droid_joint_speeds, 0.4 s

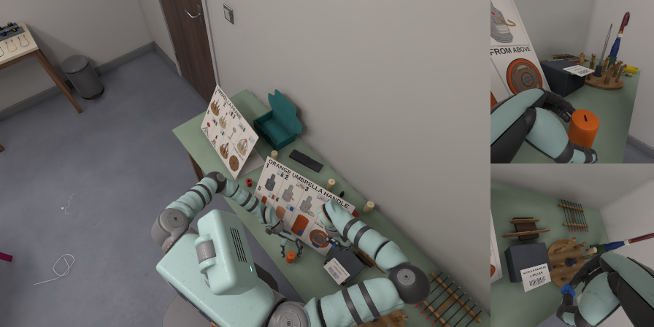R joints 111 65 -105 121 -115 112 -67, 372 -222 292, -22 19 -96, 13 -97 -23, 4, tips 15 27 90, 15 49 92, 5 37 53. L joints 65 25 -102 80 -8 23 119, 322 -93 51, -65 -50 -57, -61 79 0, 52, tips 12 -7 105, 18 -72 106, 3 -71 105. Torso joints 298. Base. Camera -50 -204 1382, 40 35 -84, 59 -80 -5

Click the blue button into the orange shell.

[0.00, 0.00, 0.00, 0.00, 0.00, 0.00, 0.00, 0.99, 0.000, 0.000, 0.000, 0.000, 0.000, 0.000, 0.000, 0.000, 0.000, -0.02, -0.03, 0.00, -0.02, 0.00, -0.02, 0.00, 0.39, 0.000, -0.004, 0.000, 0.000, 0.008, 0.000, 0.000, 0.011, 0.000, 0.000, 0.000, 0.000, 0.000]
